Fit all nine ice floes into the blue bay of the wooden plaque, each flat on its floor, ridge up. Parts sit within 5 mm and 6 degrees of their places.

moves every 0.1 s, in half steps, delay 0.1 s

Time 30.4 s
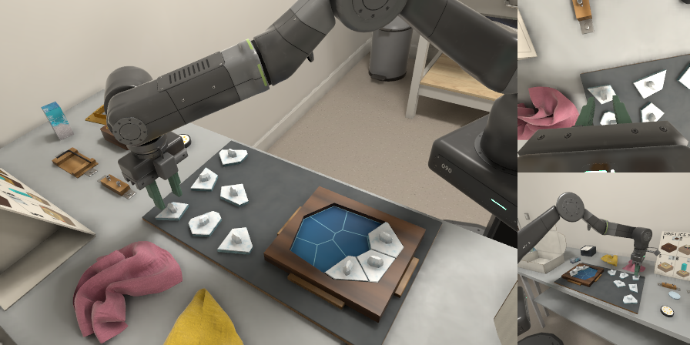C542 R442633385500600500566500575032e529542388

hold
hold
R505498497500498500500
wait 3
R502506500
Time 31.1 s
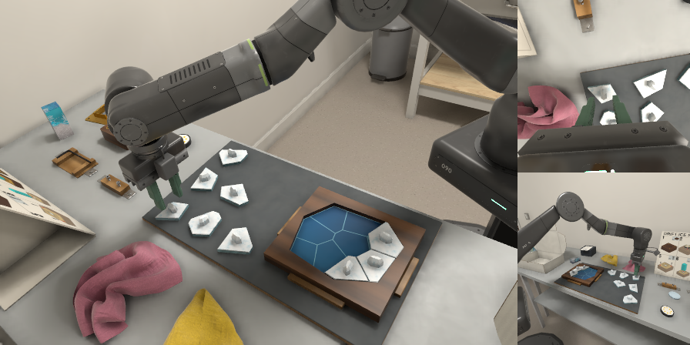C542 R443633384500600500566500575032e529541388

R502514500
R502522500
R502522498
R502516498
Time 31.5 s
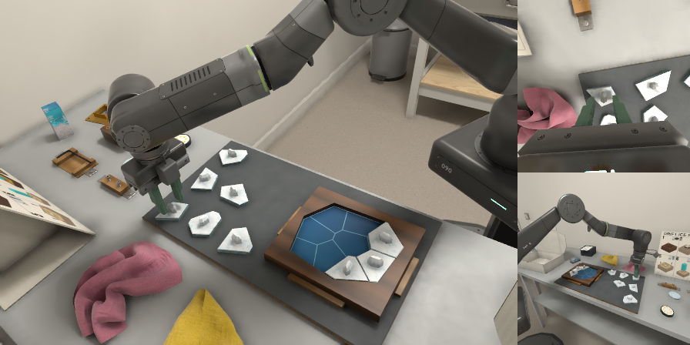C542 R443637384500600500566500575032e529543388

R502508500500500500468
R502504500
hold
hold
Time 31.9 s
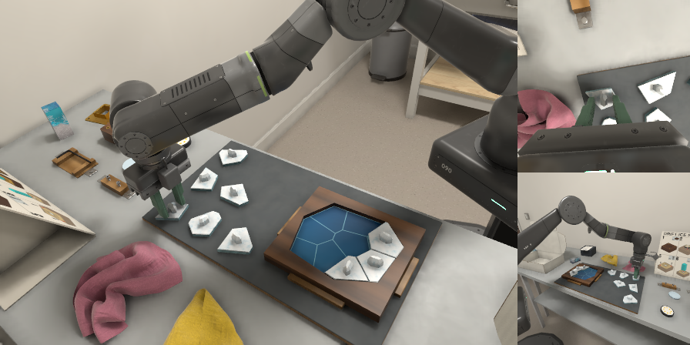C542 R442639384501600500566500575032e528544388

hold
hold
R502496500
R502486500
R504474499
